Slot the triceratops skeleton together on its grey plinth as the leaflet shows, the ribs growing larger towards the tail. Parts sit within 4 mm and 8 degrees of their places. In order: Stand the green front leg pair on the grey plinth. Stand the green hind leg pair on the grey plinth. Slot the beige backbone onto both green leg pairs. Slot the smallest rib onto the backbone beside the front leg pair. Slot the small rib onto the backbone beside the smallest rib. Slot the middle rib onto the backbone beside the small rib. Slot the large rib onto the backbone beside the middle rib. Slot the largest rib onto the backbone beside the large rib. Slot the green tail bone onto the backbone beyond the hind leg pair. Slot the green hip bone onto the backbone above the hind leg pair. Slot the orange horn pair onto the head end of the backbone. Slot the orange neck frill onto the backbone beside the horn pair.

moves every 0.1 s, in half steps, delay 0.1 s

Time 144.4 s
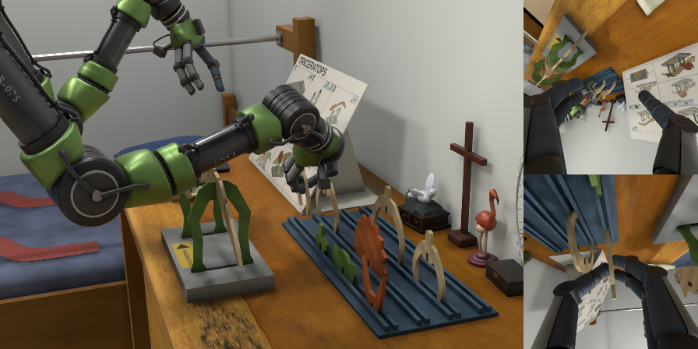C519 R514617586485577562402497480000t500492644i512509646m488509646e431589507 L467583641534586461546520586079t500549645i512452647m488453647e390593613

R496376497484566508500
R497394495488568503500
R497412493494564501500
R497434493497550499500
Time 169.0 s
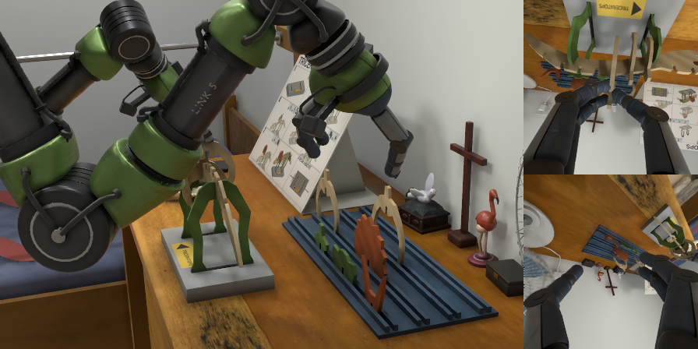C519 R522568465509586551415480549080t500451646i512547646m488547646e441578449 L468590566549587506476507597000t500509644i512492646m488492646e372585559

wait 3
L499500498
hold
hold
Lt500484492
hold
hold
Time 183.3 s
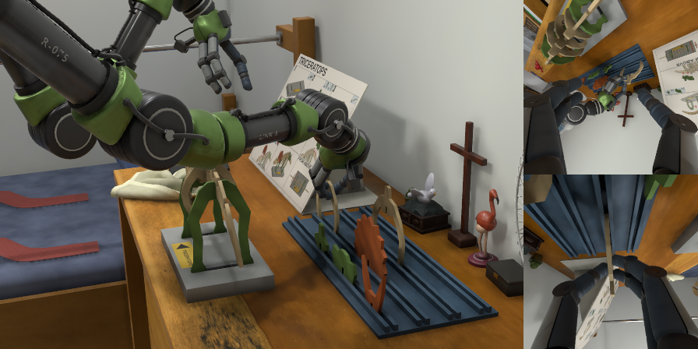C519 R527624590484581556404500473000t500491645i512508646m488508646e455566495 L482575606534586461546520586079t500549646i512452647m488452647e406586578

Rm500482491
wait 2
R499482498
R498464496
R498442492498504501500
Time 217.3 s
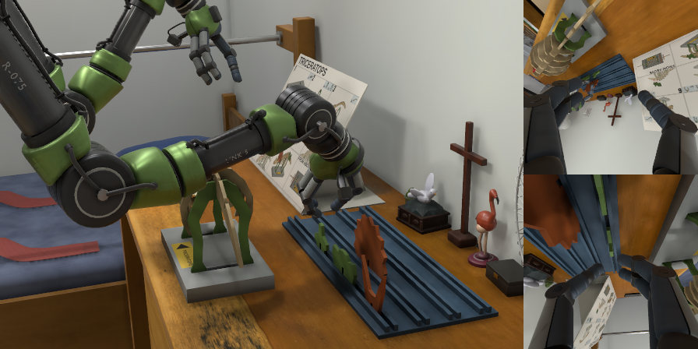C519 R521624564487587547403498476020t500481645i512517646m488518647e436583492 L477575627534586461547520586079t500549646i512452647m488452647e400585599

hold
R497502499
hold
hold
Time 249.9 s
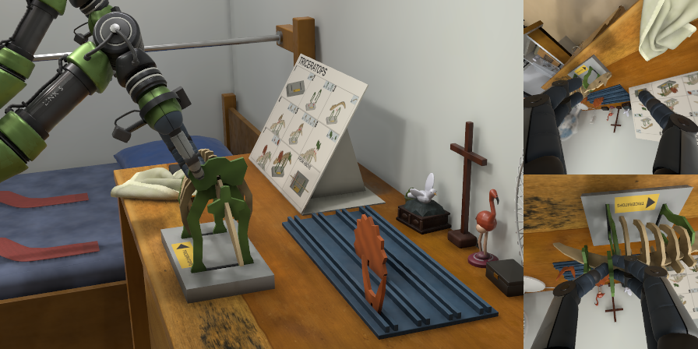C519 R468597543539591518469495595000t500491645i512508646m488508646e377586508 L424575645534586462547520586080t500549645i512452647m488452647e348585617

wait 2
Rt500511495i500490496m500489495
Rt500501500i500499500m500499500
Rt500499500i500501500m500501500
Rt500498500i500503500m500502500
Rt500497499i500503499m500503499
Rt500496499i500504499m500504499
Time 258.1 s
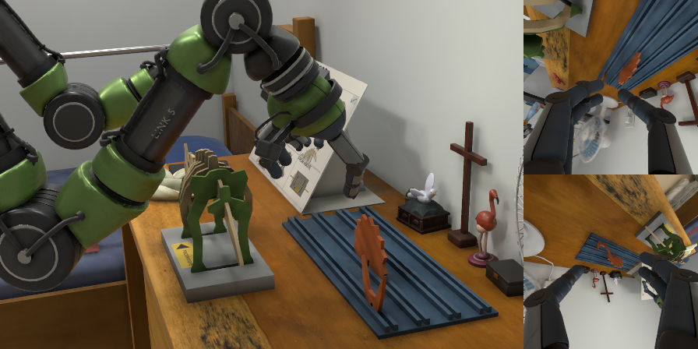C519 R511575468510586551416480550079t500451646i512548647m488547647e430586453 L516593566519584449580518558019t500519646i512482646m488482647e413579571

hold
hold
hold
L506508486500502500500
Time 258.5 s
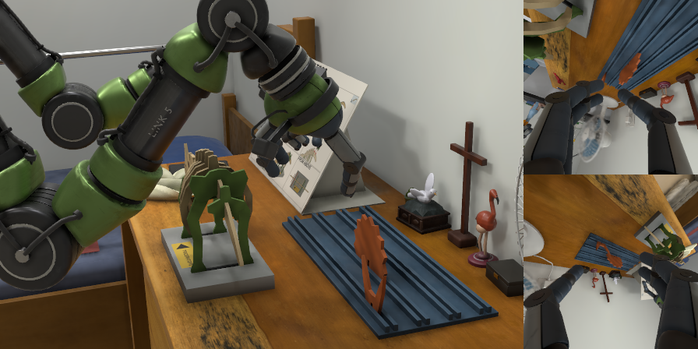C519 R510575468510586551416480550079t500451646i512548647m488547647e430586453 L515593567519584448580518558019t500519646i512482646m488482647e413579571

L513516472499506498500
L525530450501510497500
L534540433500514496500
L542550413502518495500
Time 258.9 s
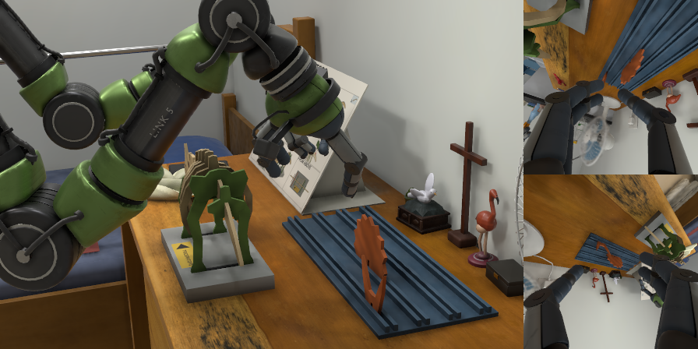C519 R510575468510586551416480550079t500451646i512548647m488547647e430586453 L518596562517584448582517555019t500519646i512482646m488482647e414579570

L548556397501520493500
L549558385502520490500
L546558380501520488500
L543556377500520487500
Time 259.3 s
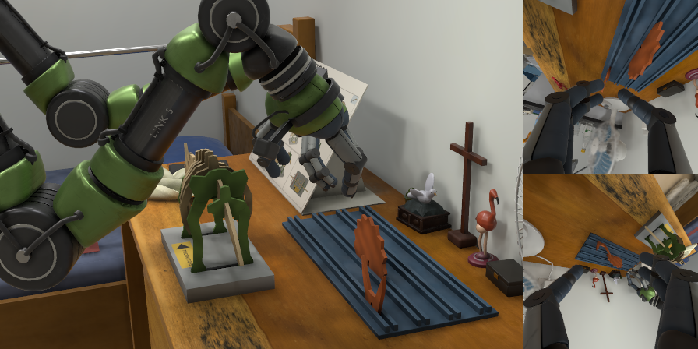C519 R510575468510586551416480550079t500451646i512548647m488547647e430586453 L526606544514583447588514545019t500519646i512482646m488482647e418576565

L538554377499520485500
L533554380499518485500
L528552384499518485500
L520548399498514487500
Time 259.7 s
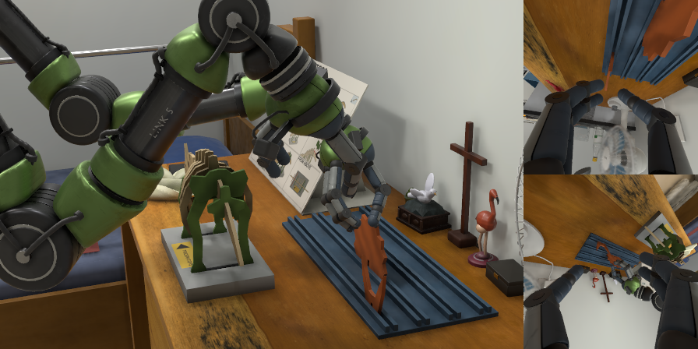C519 R510575468510586551416480550079t500451646i512548647m488547647e430586453 L534616523514582445594507534019t500519646i512482646m488482647e422573557

L516542417498512487500
L509540445
L503534465499504494500
L499524485
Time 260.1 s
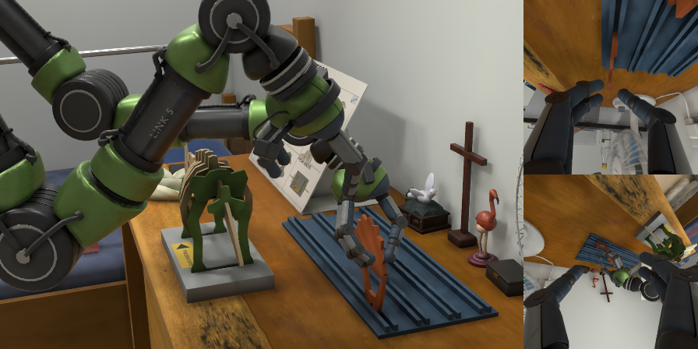C519 R510575468510586551416480550079t500451646i512548647m488547647e430586453 L537623510515581444596501528019t500519646i512482646m488482647e426570552

L497510495
hold
hold
hold
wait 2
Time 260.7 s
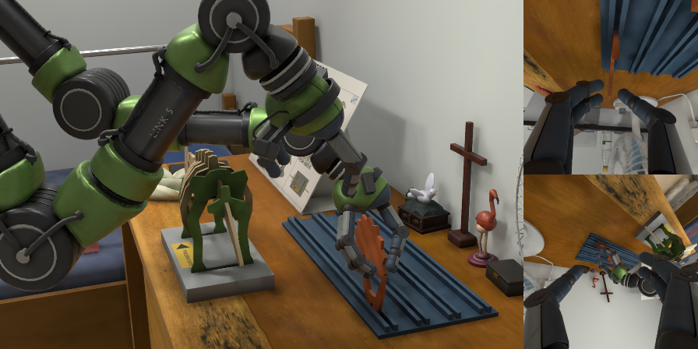C519 R510575468510586551416480550079t500451646i512548647m488547647e430586453 L537626508516581444596500528019t500519646i512482646m488482647e426569551

hold
hold
L497496504
hold
hold
L496498502
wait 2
L496512502
L495528503499500498500t500497500i500503500m500503500
L494542501t500494498i500504499m500505499
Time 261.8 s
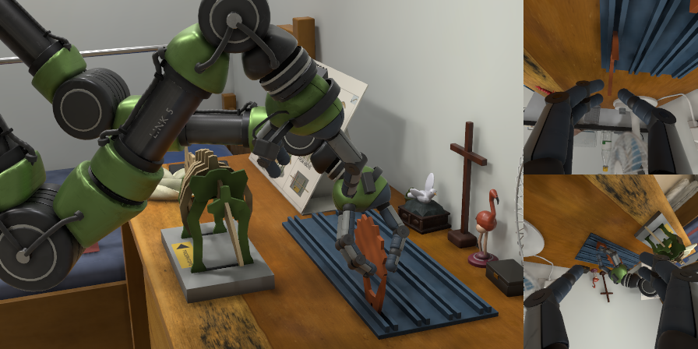C519 R510575468510586551416480550079t500451646i512548647m488547647e430586453 L537626508516581444596500528019t500519646i512482646m488482647e426569551

L496546500t500497500i500503500m500503500
L496544502t500494498i500505499m500505498
L496540502t500487495i500510497m500510496
L496526502t500502501i500499501m500499501
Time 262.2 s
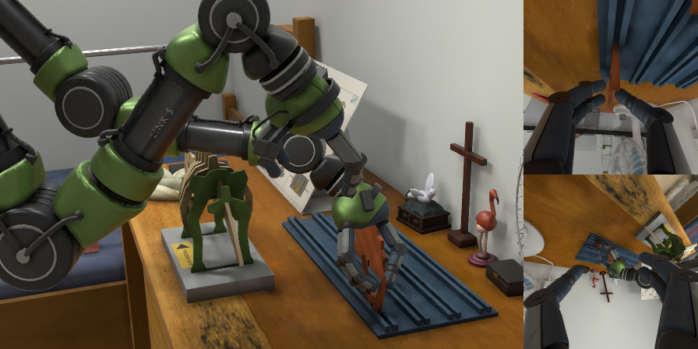C519 R510575468510586551416480550079t500451646i512548647m488547647e430586453 L537634508516581443596500527010t500514645i512486646m488486646e427568551

L496512502m500496502
Lt500508503m500496502
Lt500498501i500503500m500503500
Lt500495500i500505500m500505500
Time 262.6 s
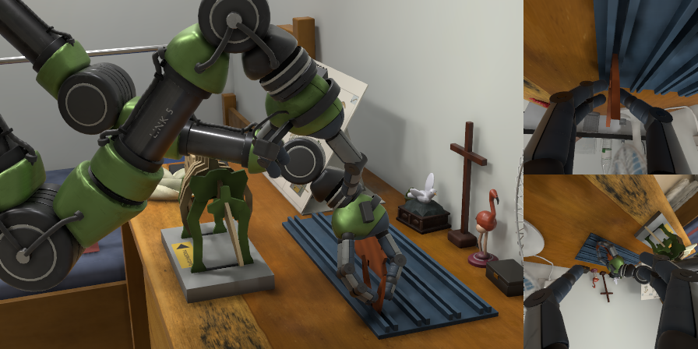C519 R510575468510586551416480550079t500451646i512548647m488547647e430586453 L537637508516581443596500528012t500515645i512486647m488486647e429567550

Lt500494500i500505500m500506500
Lt500494500i500505500m500505500
Lt500499500i500501500m500503500
Lt500491495i500507496m500507496
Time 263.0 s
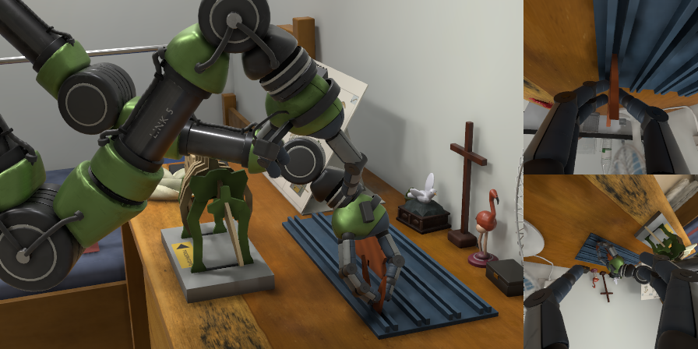C519 R510575468510586551416480550079t500451646i512548647m488547647e430586453 L537637508516581443596500528003t500511646i512490647m488490647e429567550

Lt500482490i500514493m500514493
Lt500475485i500519490m500519490
Lt500477487
hold
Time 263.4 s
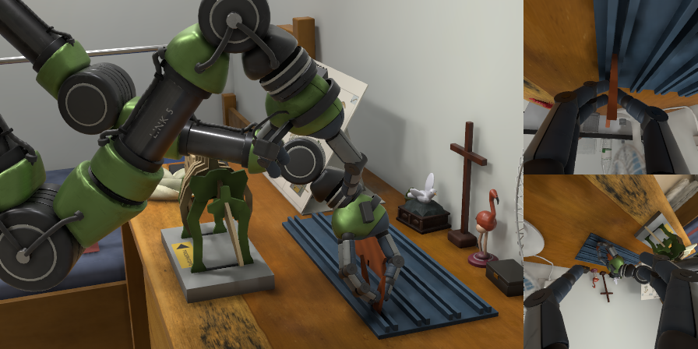C519 R510575468510586551416480550079t500451646i512548647m488547647e430586453 L537637508516581443596500528000t500509645i512491646m488491646e429567550

hold
R492506515499494498500t500508500i500492500m500492500 L496480502
R485516529499488498500t500512500i500489500m500488500 L496462502
R474528552499478498500t500512500i500488500m500488500 L492436506500498500500
R465538570498470496500t500512500i500488500m500488500 L485418516499494503500
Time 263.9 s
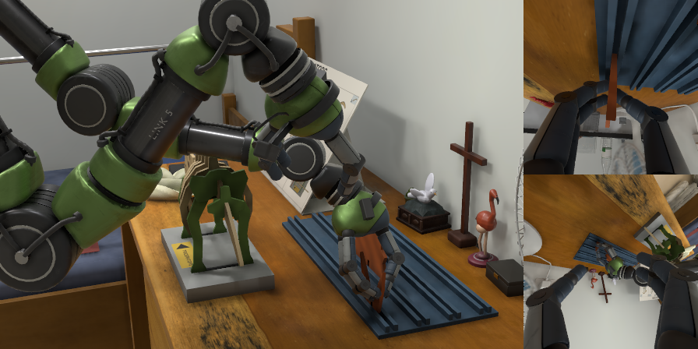C519 R510576470509586551414481548067t500458646i512542647m488541647e428586454 L537635508516581443596500527000t500508644i512491646m488492646e428568551

R455550591499460494500t500512500i500488500m500488500 L469406542501484506500
R448558603501456493500t500512500i500488500m500488500 L453402569500472509500
R442562610501452493500t500503499i500497499m500497499 L439412598502462508500
R441564613500452491500t500511497i500491498m500491498 L430424618502456508500
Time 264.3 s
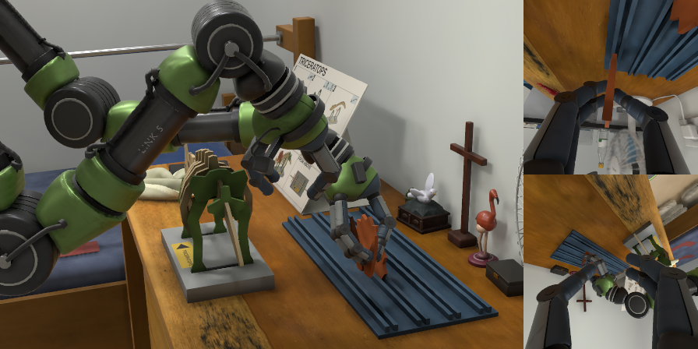C519 R503584483500586551406483529038t500472646i512528647m488527647e420589457 L533621514519581445594502535000t500508644i512491646m488491646e420574553

R441564613500450491500t500502500i500498500m500498500 L427438629502452508500
R441564613502452490500t500510497i500492498m500492498 L426446631501450506500
R443562607502452490500t500499502i500499501m500499501 L424454632500450504500
R447562601503454492500t500505499i500495499m500496499 L420456629502448504500
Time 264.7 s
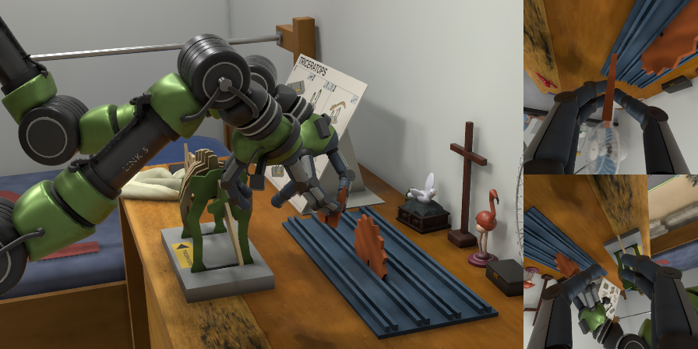C519 R493595502490586549401488501025t500479644i512522646m488521646e410591459 L522609534529583452581505559000t500508644i512491646m488491646e407582558

R455554586503460492500t500496502i500501501m500502501 L416458629501448502500
R463548571504468494500 L412458627501448502500
R475540550502478495500 L409460624501446502500
R483534533503484496500 L404460619500446500500
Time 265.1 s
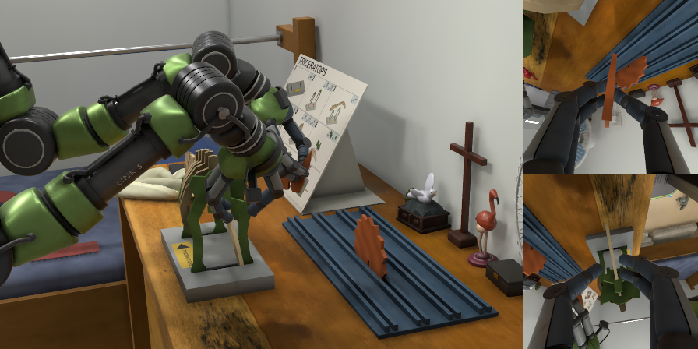C519 R485606519481586547404493475025t500478645i512520646m488521646e404592459 L506601559543583465556506582000t500508644i512491646m488491646e392588563

R491524518 L401462617500444500500
L397464614501444497500
L392466612501442497500
L389468607501442497500
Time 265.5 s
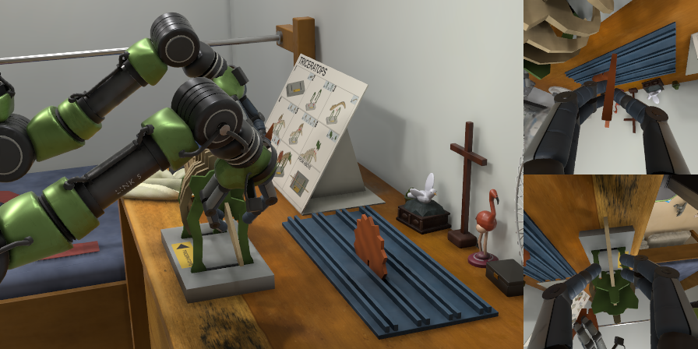C519 R483610522480586546405494470027t500477646i512521646m488521646e403592459 L492595577552583478531506595000t500508644i512491646m488491646e383590564

L388474603501440497500
L391484597501442497500
L407500583501448497500
L426516567501458497500
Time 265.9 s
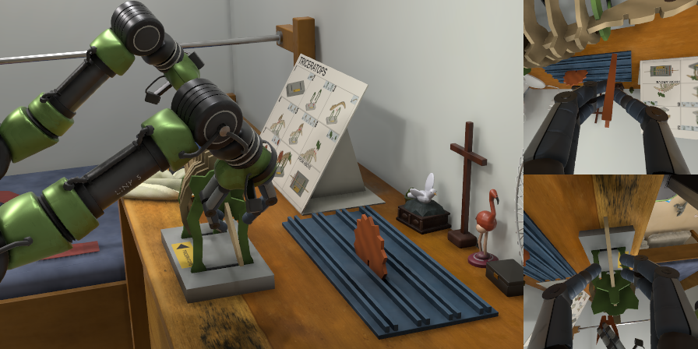C519 R483610523480586547405494470027t500477646i512521646m488521646e403592459 L472590597559581499493506600000t500508644i512491646m488491646e369592563

L452532543502472499500
L472540525502482499500
L487532511
Lt500479488i500519491m500520490
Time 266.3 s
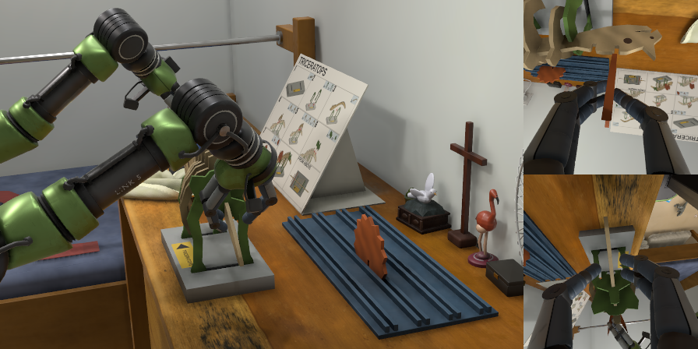C519 R483610523480586547405494470027t500477646i512521646m488521646e403592459 L464594604559580509478506597000t500508644i512491646m488491646e364592562

hold
hold
hold
L497498499
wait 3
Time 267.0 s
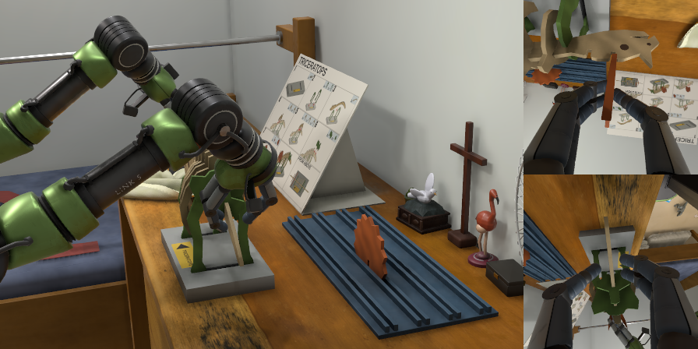C519 R483610523480586546405494470027t500477646i512521646m488521646e403592459 L464596605559580510476505597000t500508644i512491646m488492646e362592561

hold
L498500496
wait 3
R496514497t500504500i500496500m500497500 L500500496
R496530497497498499500t500504499i500498500m500498500 L500500496499500503500
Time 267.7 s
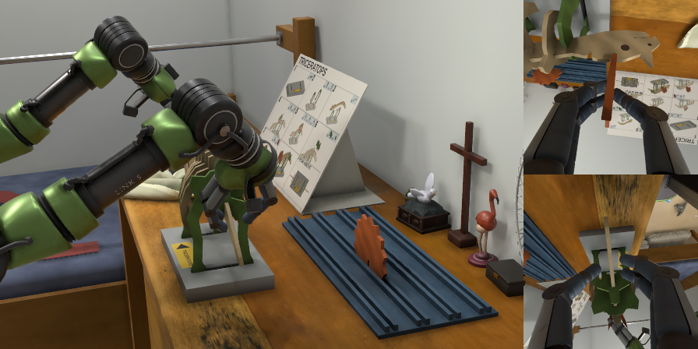C519 R483610523480586547405494470026t500478646i512521646m488521646e403592459 L464596605559580510476505597000t500508644i512491646m488492646e362592561

R496542497t500512496i500492498m500492498 L500502496
R496540497t500505500i500496500m500496500 L498502496
R497528499500500500500i500496501m500497501 L499506498
R497514499t500501502i500497501m500498501 L497510499
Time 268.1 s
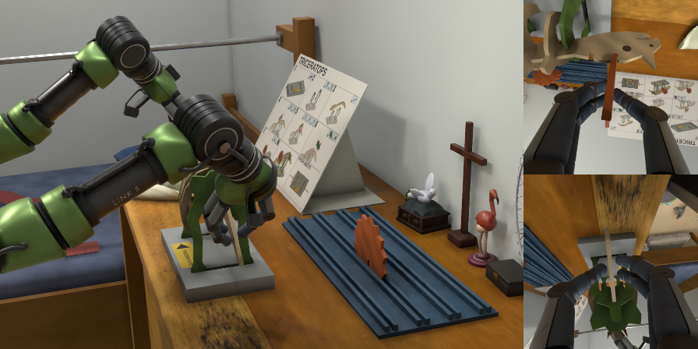C519 R483617522480587545405494469012t500486644i512515646m488516646e402592459 L464597604558581510476505597000t500508644i512491646m488492646e363592561

Rt500503500i500496500m500496500 L497514499
Rt500505500i500495500m500495500 L497516499
Rt500505500i500495500m500495500 L497516499
Rt500502500i500495500m500495500 L497518499501500497500
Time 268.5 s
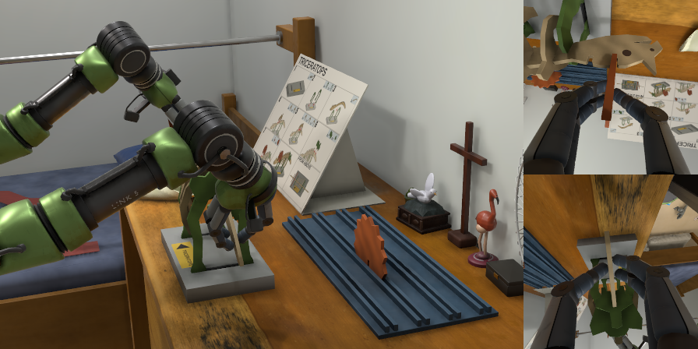C519 R483618522480587545405494469006t500489645i512511647m488512647e401592458 L464599604558581510476505597000t500508644i512492646m488492646e362592561

Rt500499500i500499500m500495500 L495520498502500495500
Rt500504498i500497498m500498499 L494522496502502495500
Rt500514494i500490496m500492496 L495522498502500495500
Rt500522488i500484492m500486492 L495522498
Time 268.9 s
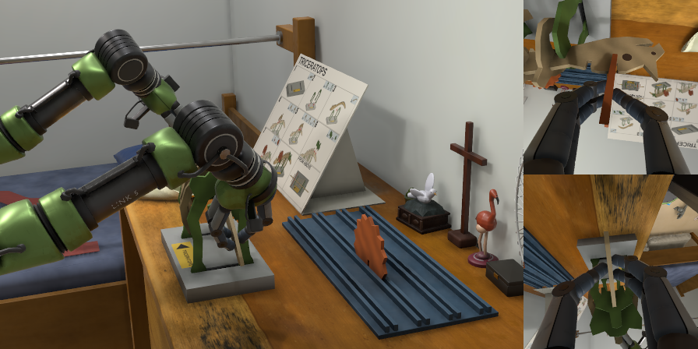C519 R483618522480587546405494469003t500489645i512509646m488509647e401592458 L464602604560579510477505597000t500508644i512492646m488491646e359592560

R498500496t500525486i500481491m500482491 L496520497
R499500494 L498518492
R500500491t500523487 L500512491
R500500491 L498508492
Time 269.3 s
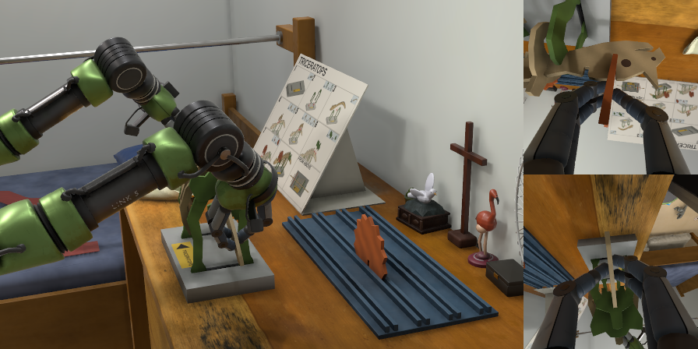C519 R483618522480587545405494469000t500491644i512508646m488508646e401592458 L464605603561579511476505597000t500508644i512492646m488491646e357592560

L499504494
L498502496499502503500
L498500496
L498500496499500503500
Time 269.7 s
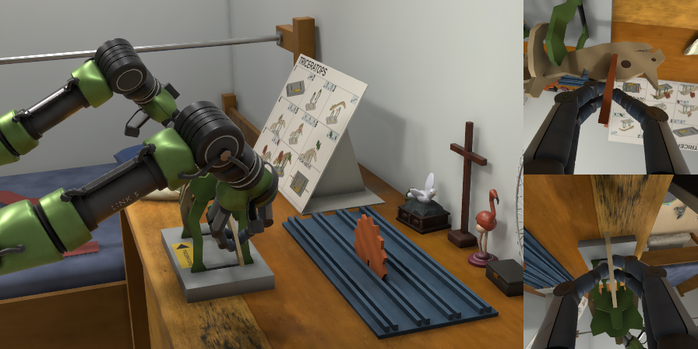C519 R483618521480587546405494469000t500491644i512508646m488508646e401592458 L464605603560579510477505597000t500508644i512492646m488492646e357592560

hold
hold
hold
L497500499496502497500t500479489m500521489
Ri500480490m500482491 L496498500493502495500
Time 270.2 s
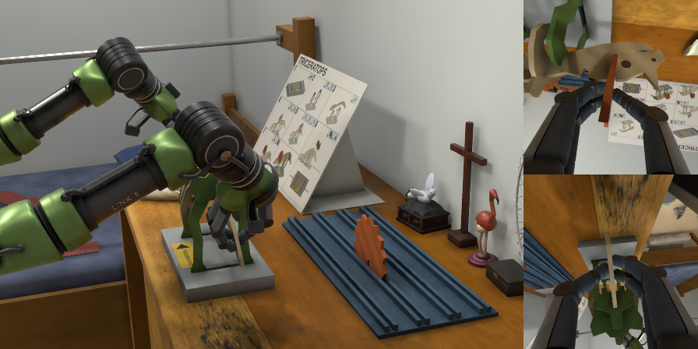C519 R483618521480587545405494469000t500491644i512508646m488508646e401592458 L464605603560580510476505597000t500508644i512492646m488492646e357592560

L496502500
L496508500
L496508497497500499500i500520490m500521488
hold
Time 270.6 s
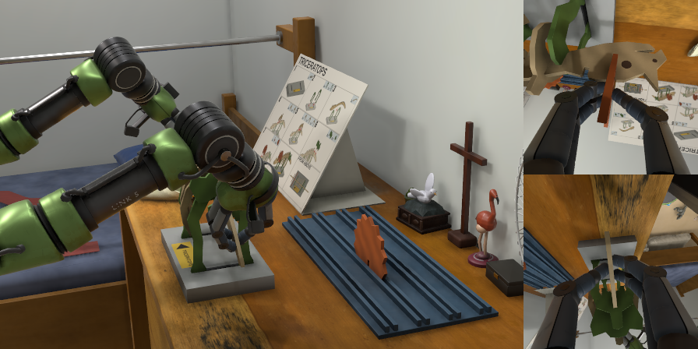C519 R483618521480587545405494469000t500491644i512508646m488508646e401592458 L464605603562578508477508597000t500508644i512492646m488492646e356592560

L497504499
L497500499499500503500
hold
hold
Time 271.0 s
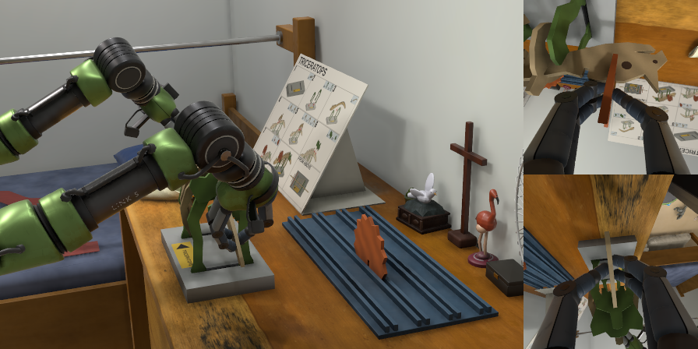C519 R483618521480587545405494469000t500491644i512508646m488508646e401592458 L464605603561579507477509597000t500508644i512492646m488492646e357592560

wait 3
Rt500512495i500490496m500490496 Lt500489495i500510496m500511495
Rt500501500i500499500m500499500 Lt500499500i500501500m500501500
Rt500499500i500501500m500501500 Lt500501500i500499500m500499500
Rt500498500i500503500m500503500 Lt500502500i500497500m500498500
